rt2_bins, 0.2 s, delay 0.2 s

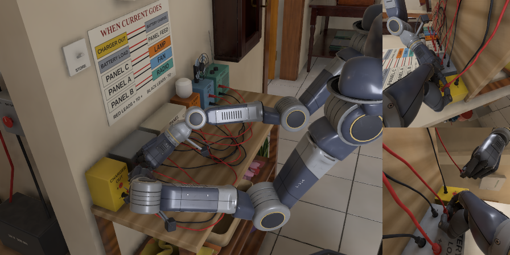R 660 219 66, 75 3 -67, -4 100 0, 1, tips 23 35 105, 19 57 106, 7 45 63, -10 43 56, -22 42 51. L 604 355 90, 77 0 -63, 0 100 0, 1, tips 18 -35 107, 18 -57 108, 6 -46 63, -10 -44 56, -22 -42 51. Base. Camera 62 919 757, 43 -74 -52, -88 -46 -7

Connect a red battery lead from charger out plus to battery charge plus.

0 127 129 128 128 128 128 254 128 128 128 128 128 128 128 128 128 128 128 128 128 128 128 128 128 128 128 128 128 253 128 128 128 128 128 128 128 128 128 128 128 128 128 128 128 128 128 128
